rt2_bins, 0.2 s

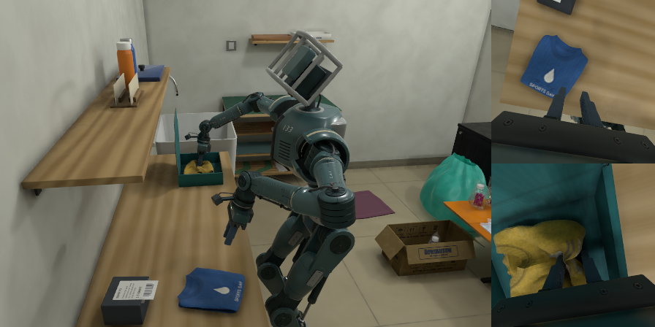R 433 -569 27, 22 10 -97, -1 -100 -10, 30. L 357 288 158, 34 0 -94, -1 -100 0, 28. Base. Camera 438 1266 866, -13 -90 -42, -99 14 0

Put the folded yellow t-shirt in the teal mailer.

0 128 124 128 127 128 128 139 128 128 128 128 128 128 190 128 128 128
